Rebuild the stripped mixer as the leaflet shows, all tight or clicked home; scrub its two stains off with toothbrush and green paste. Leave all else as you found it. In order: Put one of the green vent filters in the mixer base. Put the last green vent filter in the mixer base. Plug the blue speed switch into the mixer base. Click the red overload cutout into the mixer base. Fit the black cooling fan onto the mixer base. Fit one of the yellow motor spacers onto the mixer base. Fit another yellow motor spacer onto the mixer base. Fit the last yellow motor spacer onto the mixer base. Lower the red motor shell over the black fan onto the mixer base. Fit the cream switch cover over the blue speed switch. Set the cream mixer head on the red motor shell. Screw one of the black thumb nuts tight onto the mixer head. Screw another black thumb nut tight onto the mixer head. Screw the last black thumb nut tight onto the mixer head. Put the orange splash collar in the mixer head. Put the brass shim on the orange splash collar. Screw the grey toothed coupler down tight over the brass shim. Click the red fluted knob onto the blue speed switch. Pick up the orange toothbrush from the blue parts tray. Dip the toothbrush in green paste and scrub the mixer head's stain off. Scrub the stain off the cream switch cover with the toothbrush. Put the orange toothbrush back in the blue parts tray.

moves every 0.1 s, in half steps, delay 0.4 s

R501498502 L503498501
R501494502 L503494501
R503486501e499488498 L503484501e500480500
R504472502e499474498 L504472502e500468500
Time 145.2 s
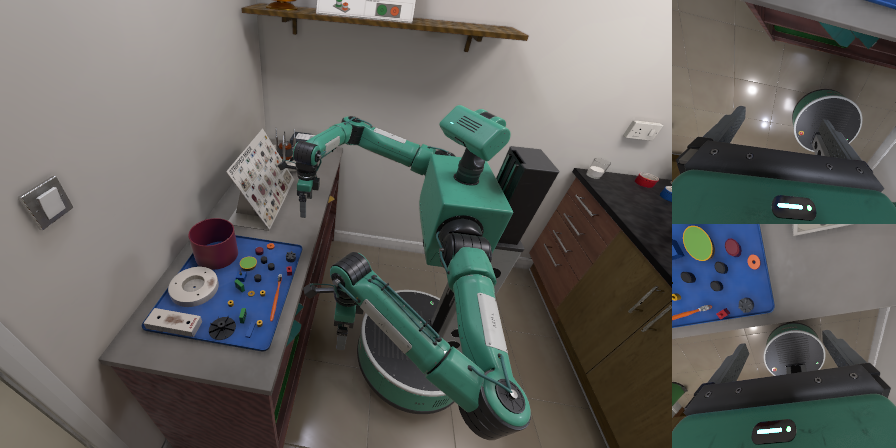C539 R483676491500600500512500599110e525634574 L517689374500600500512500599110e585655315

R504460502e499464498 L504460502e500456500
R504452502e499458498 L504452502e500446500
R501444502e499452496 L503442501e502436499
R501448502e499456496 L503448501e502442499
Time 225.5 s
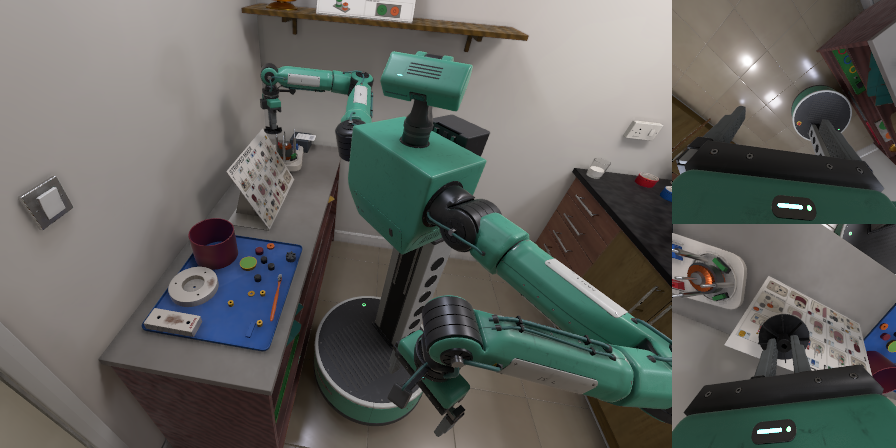C539 R438645596500600499543500410021e531597602 L545649313500600500447500585110e635615309

R505534620503528501500e469516504
R505546613503526501500e465524505
R503558600501524502500e456524506
R502562577500518500500e461524503
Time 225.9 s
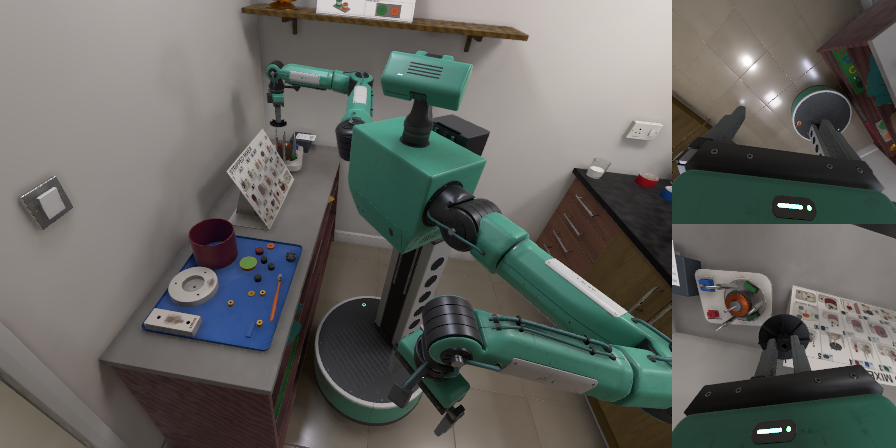C539 R440648624500600499523500403021e531598602 L545649313500600500447500585110e635615309

R501560543502510499500e471526503
R498544518503504501500
R498520504
hold
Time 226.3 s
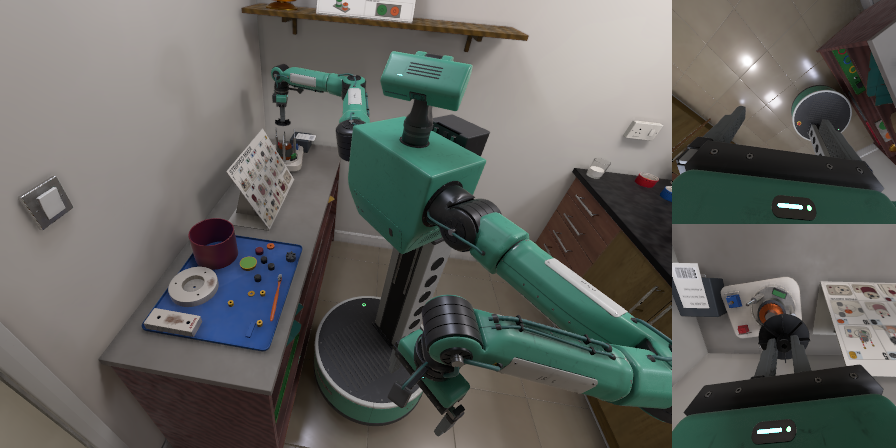C539 R442659648499600500503500400021e523602603 L545649313500600500447500585110e635615309

hold
hold
hold
hold
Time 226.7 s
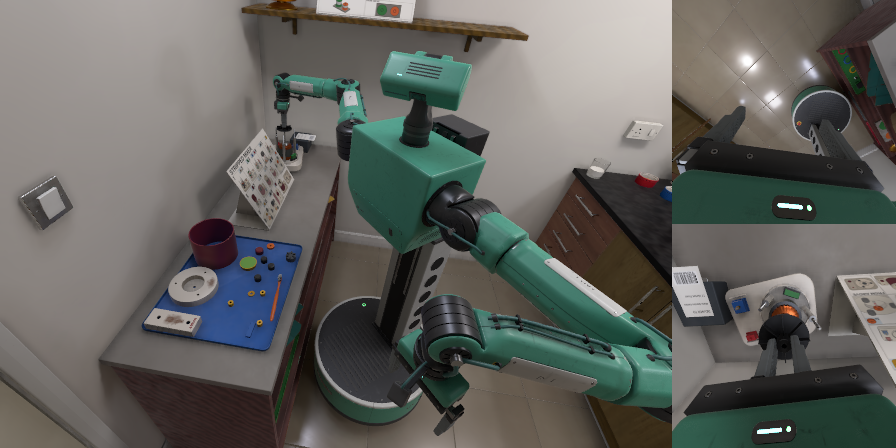C539 R442668655500600500498500400021e520606603 L545649313501600500447500585110e635615309

R502498496
hold
hold
hold
R502500499
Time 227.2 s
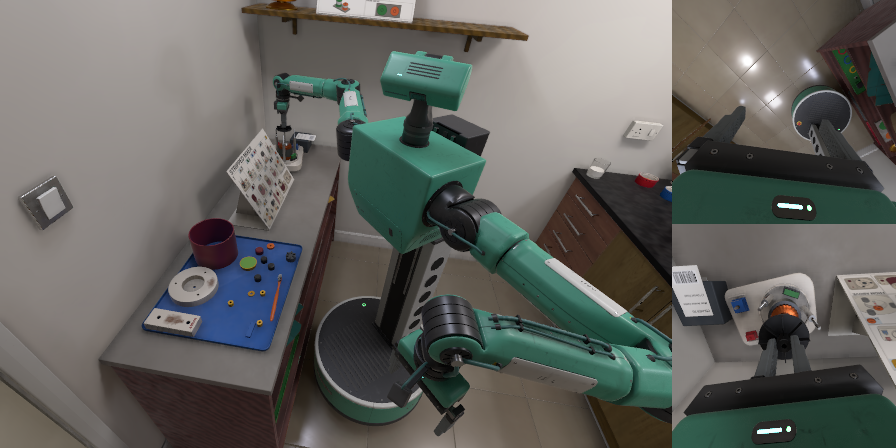C539 R442668654499600500498500400021e520606603 L545649313501600500447500585110e635615309

R502504499
R503508498499500498500
R504508499
R503508501
R503508501
R502508499
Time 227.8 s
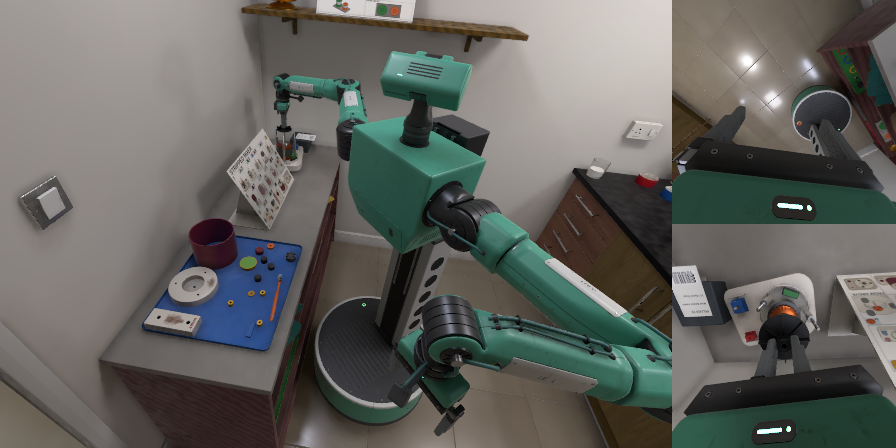C539 R442669654499600500498500400021e520606603 L545649313501600500447500585110e635615309

R502508499
R502508499
R502508499
R502506499
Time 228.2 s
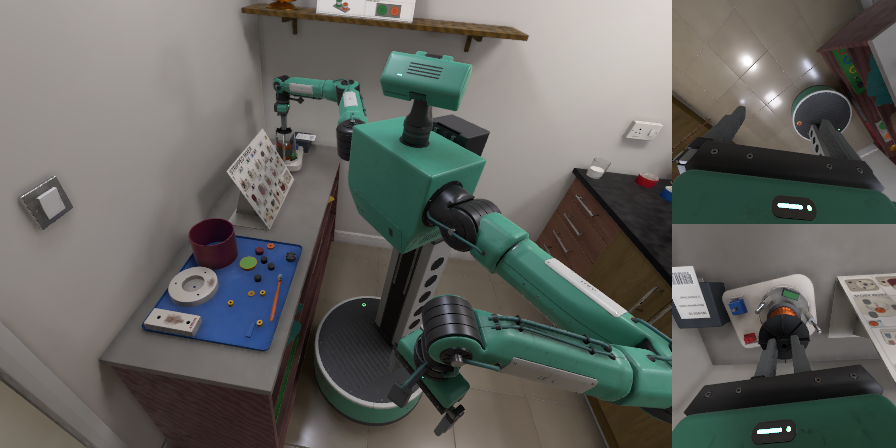C539 R442671654500600500498500400021e519607603 L545649313501600500447500585110e635615309

hold
hold
hold
R502520499
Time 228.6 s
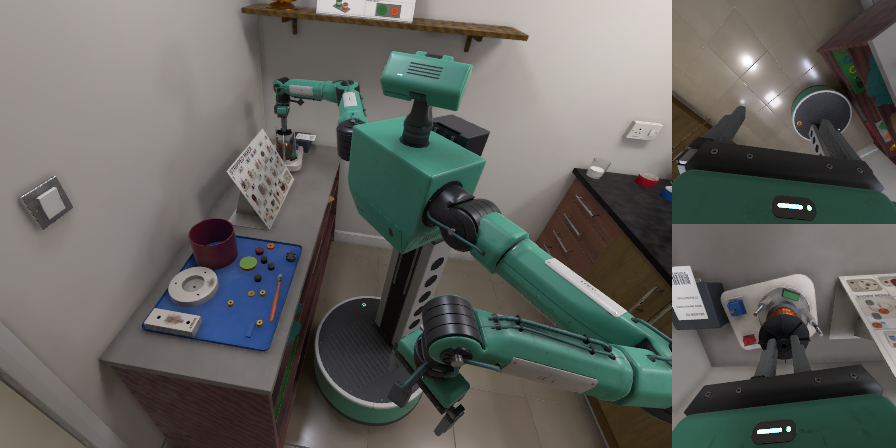C539 R442673654500600500498500400021e519607603 L545649313501600500447500585110e635615309

R502544499
R502554499e494524502
R501550497e494524502
R501534497e494518502
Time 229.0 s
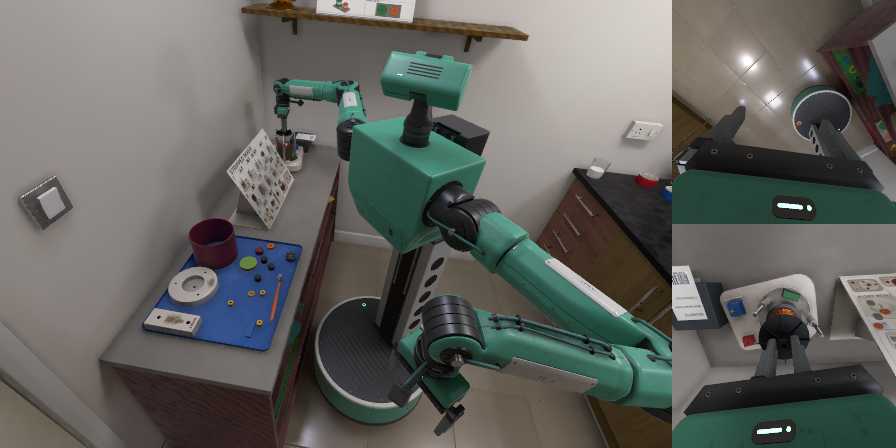C539 R442674654500600500498500400021e519607603 L545649313500600500447500585110e635615309

R501518497
R501506497
hold
hold
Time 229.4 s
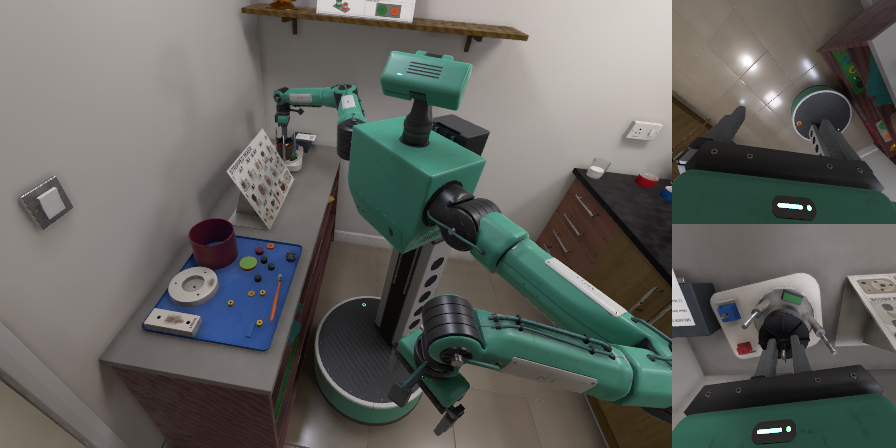C539 R442686654501600500498500400021e518612603 L545649313500600500447500585110e635615309

R500500500500500500500
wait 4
R500498500
hold
hold
R502498499500500500510
hold
hold
R502480499
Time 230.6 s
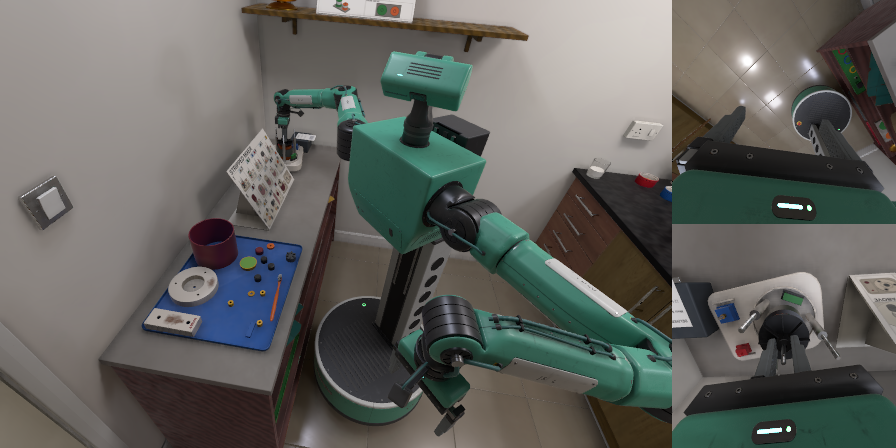C539 R442687654500600500498500400021e518613603 L545649313500600500447500585110e635615309

R502452499
R501422487500498500500
R501400473500492500500e523464499
R496396449500484500500e528466498
